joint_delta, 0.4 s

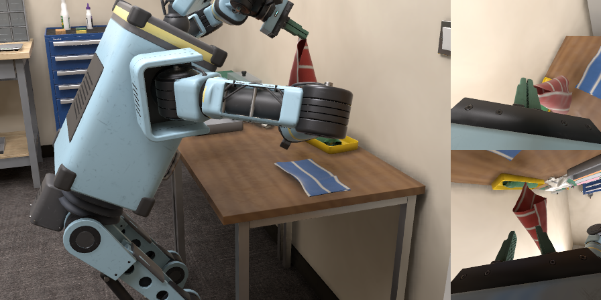R joints 123 54 -114 136 -22 -28 -74, 469 -50 988, 57 80 -17, -82 58 1, 40. L joints 135 41 -74 123 -119 83 -1, 537 105 1176, 82 -23 -53, -57 -21 -79, 2. Torso joints 382. Base. Camera -175 -1351 1381, 28 90 -34, 95 -31 -1

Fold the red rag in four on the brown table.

L469524531510505469567501 B500500500
